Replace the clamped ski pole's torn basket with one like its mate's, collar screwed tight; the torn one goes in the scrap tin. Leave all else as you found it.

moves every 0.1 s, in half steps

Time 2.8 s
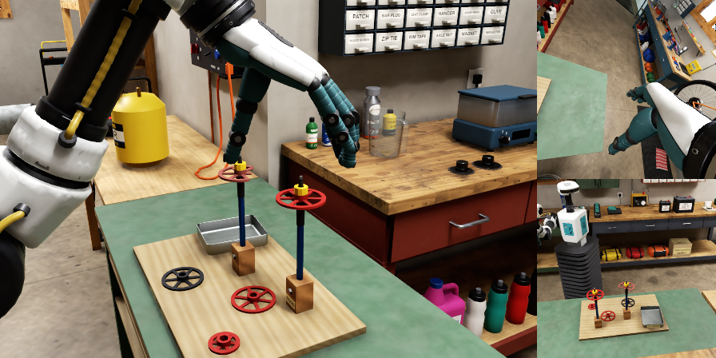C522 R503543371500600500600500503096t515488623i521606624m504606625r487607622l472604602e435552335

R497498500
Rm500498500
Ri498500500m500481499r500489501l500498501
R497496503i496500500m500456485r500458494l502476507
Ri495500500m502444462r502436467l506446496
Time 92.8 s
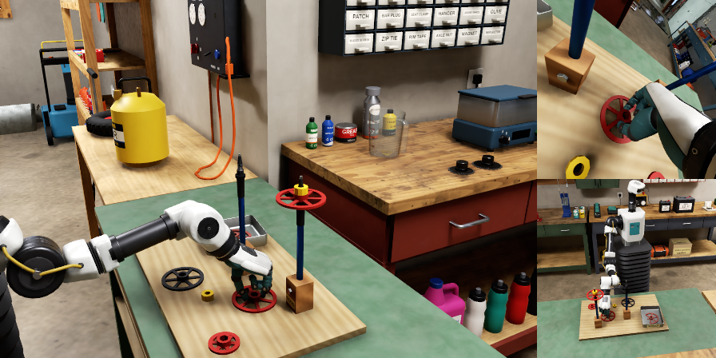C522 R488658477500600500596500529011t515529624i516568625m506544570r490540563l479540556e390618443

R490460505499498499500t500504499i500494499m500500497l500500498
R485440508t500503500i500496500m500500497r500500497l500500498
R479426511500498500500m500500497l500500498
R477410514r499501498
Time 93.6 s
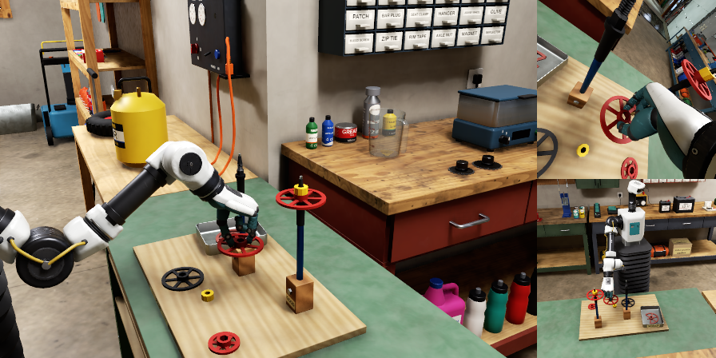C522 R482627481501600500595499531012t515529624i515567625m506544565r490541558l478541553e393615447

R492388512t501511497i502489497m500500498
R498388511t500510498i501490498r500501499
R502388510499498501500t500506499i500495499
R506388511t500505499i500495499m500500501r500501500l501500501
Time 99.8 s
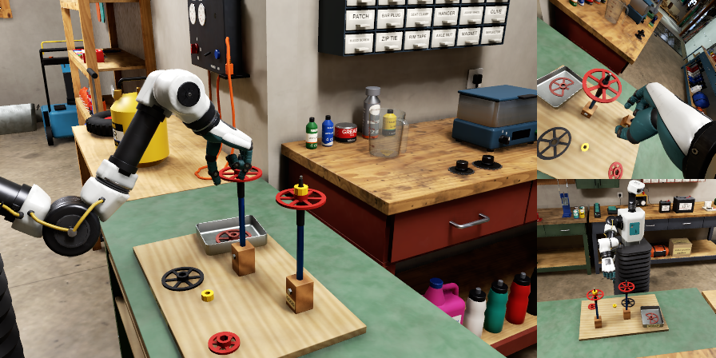C522 R477592485496600509587499550024t515520624i515574625m506544574r490540566l479539560e406602447

R475602474494496497500
R472606480
R470606486497496497500
R470604491496496496500
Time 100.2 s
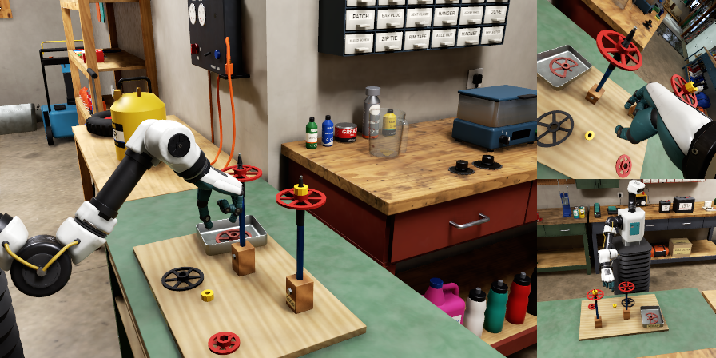C522 R472614480497600505586500551024t515520624i515574625m506544574r490540566l479539560e395615436

R467606497494496497500
R465602503494494497500
R466592504496494496500
R472574504497496497500
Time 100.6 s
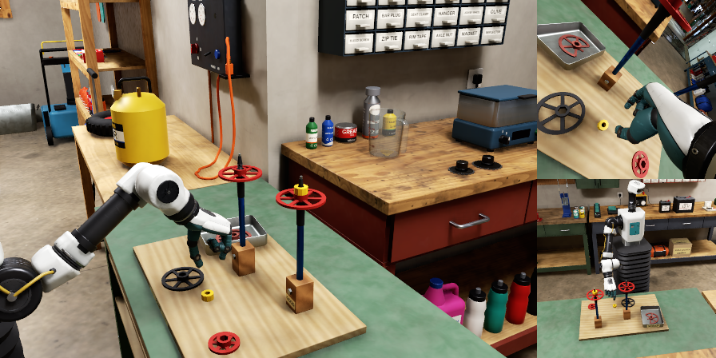C522 R465638479500600501583500555024t515520624i515574625m506544574r490540566l479539560e381624433

R479558505499498499500
R486542503499498499500
R492520503
hold
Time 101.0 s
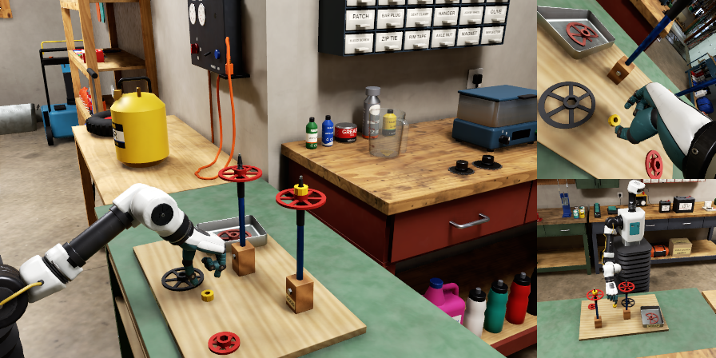C522 R463648480500600500583500556024t515520624i515574625m506544574r490540566l479539560e376627433

R497498500
hold
R497498500
R500506500
R503518497
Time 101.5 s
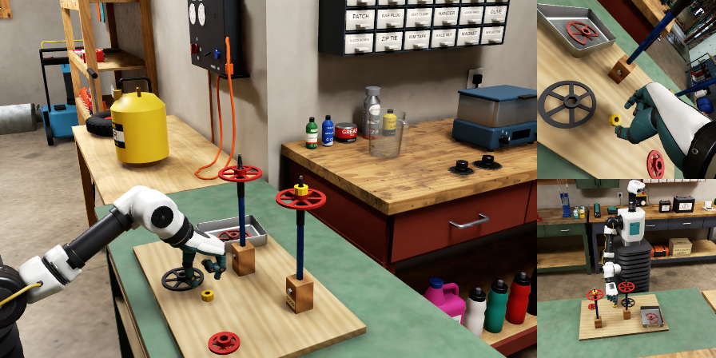C522 R463650480500600500583500556024t515520624i515574625m506544574r490540566l479539560e375627433

R501528499
R500530500499500499500
R499526501
R497520500
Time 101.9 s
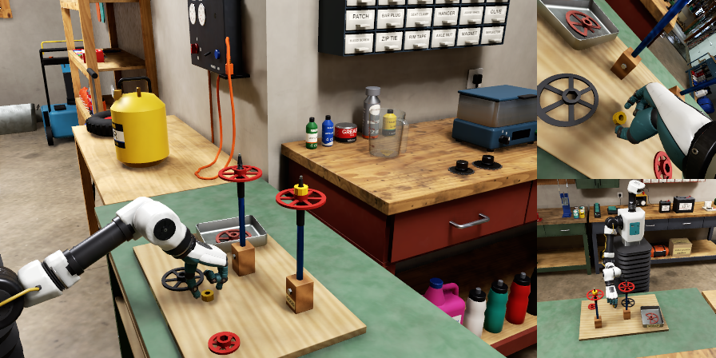C522 R463656479501600500583500556024t515520624i515574625m506544574r490540566l479539560e374628433

R497514500
R497508500
hold
hold
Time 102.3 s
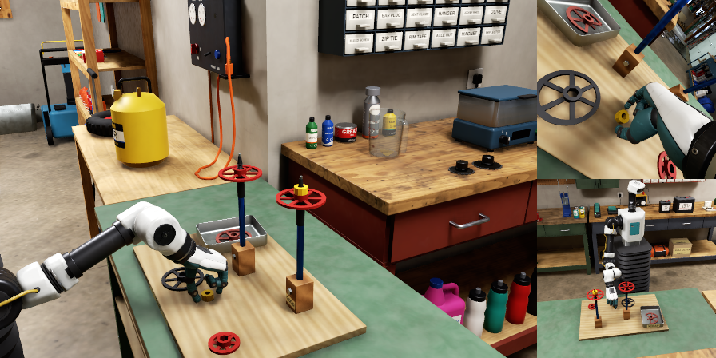C522 R463658479501600500583500556024t515520624i515574625m506544574r490540566l479539560e373628433

hold
Rt500505500i500496500
hold
Rt500505500i500496500
Rt500504500i500496500
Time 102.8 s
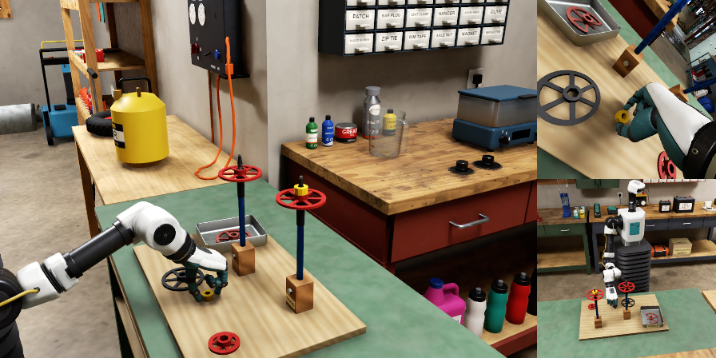C522 R463658479501600500583500556017t516525624i515570625m506544574r490540566l479539560e373628433

Rt500504500i500496500
Rt500504500i500496500
Rt500505500i500496500
Rt499500500i499500500
Rt500506498i501494498m500500499l500500499
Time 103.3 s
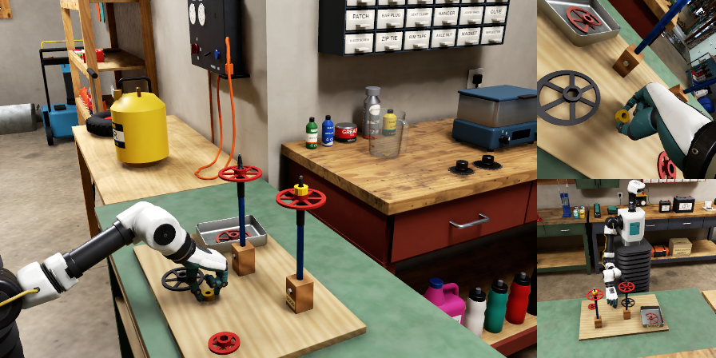C522 R463658479501600500583500556013t516528625i515567626m506544574r490540566l479539560e373628433

Rt501512496i502488496m500500497r500500497l500500497
Rt502517495i503483495l501500497
Rm500500497r500500497
R499486501500498500500i502485496m500500497r500500497l501501497
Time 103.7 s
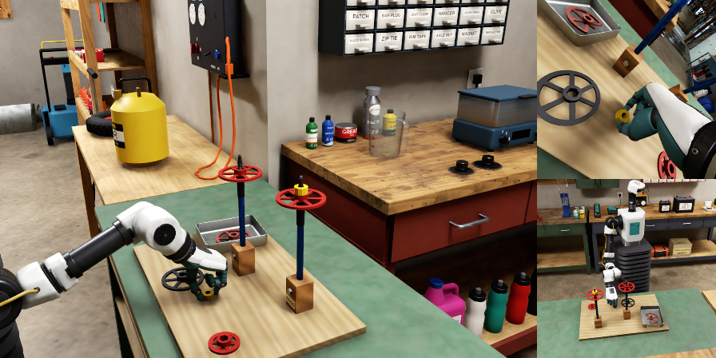C522 R463658479501600500583500556011t515529624i516566625m507544571r490540563l479539557e373628433

R500468500500496500500m500500497
R503446497500490500500m500500497r500500497
R507428493500482500500m500500497r500501497l500500498
R515410492500472500500
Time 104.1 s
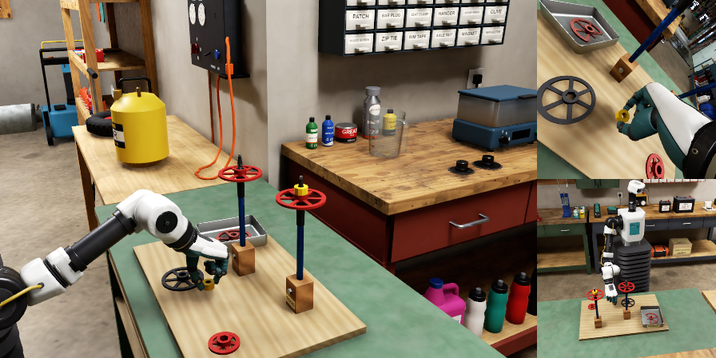C522 R464651479500600500580500561011t515529624i516566625m507544568r490540560l479540555e378626431

R522398490500466500500m500500497r500501497l500500498
R528390493500464500500
R534392496499464501500m500500497r500501498l500501498
R540390498500464500500
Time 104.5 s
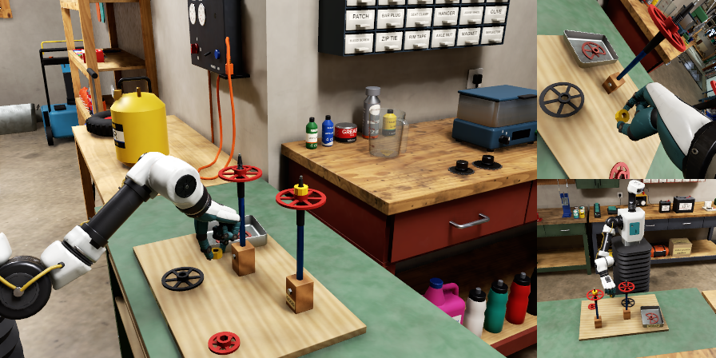C522 R470628477501600499560500580011t515529624i516566625m507544564r490541557l479540552e394616427

R544392499500464500500
R548394503500466500500m500501499r499501499l500501499
R550396510501466501500
R548398519501466501500
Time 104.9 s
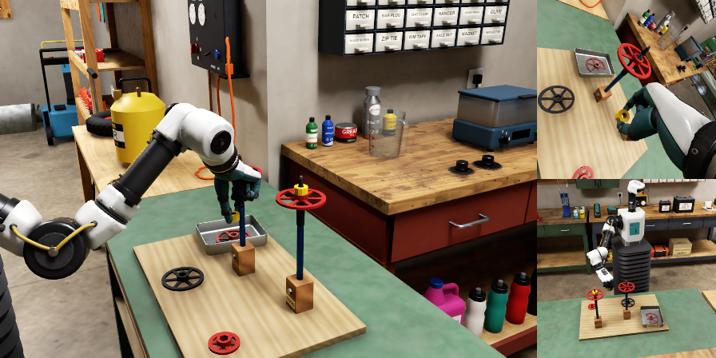C522 R481607477500600500538500592011t515529624i516566625m507545563r490542556l478542551e410599433

R544396526500464500500
R534398539499464499500
R521402557500464497500
R503416573501464499500
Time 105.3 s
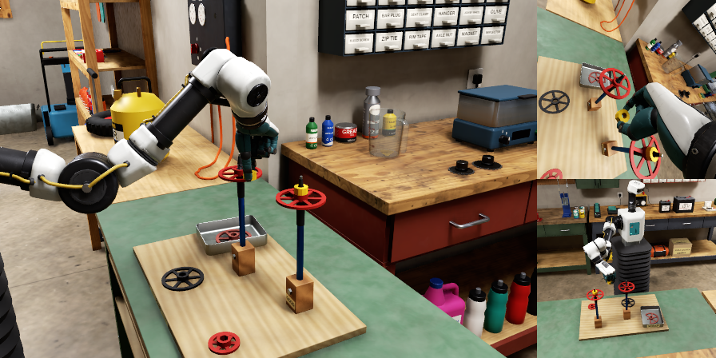C522 R489586485500600500513500599011t515529624i516566625m507545563r490542556l478542551e420575448

R483432584500466500500
R469452588499470499500
R464476581499476499500
R467498562500484500500
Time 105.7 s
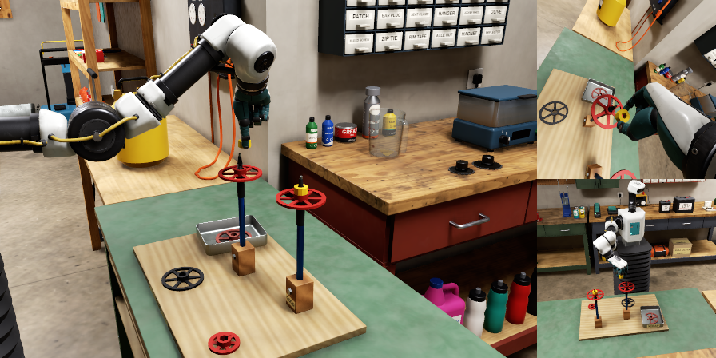C522 R485577503500600499490501600011t515529624i516566625m507545563r490542556l478542551e419558462

R478516539501490499500
R485520519
hold
R494498503
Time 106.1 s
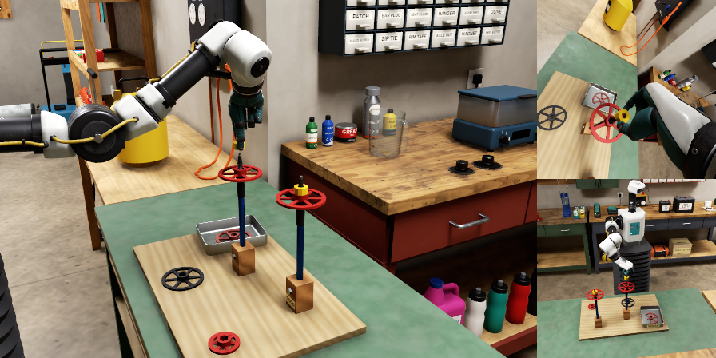C522 R482580508501600500486500599011t515529624i516566625m507545563r490542556l478542551e418561464

hold
hold
hold
hold
R496498499
